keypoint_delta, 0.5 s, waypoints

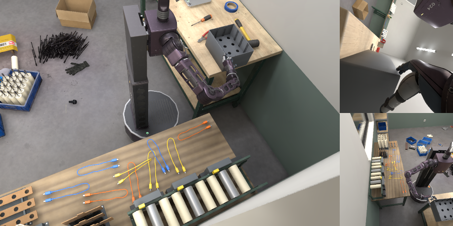R 490 1201 1081, 50 21 84, -75 -37 54, 81, tips 13 -10 103, 19 89 104, 5 86 106, -8 34 56, -18 32 51. Base. Camera 2232, 7 87 49, 100 -8 0

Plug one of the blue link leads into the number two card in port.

R529493464506516479578432465t500500500i501500500m500504499r500500500l500501500 B500500500
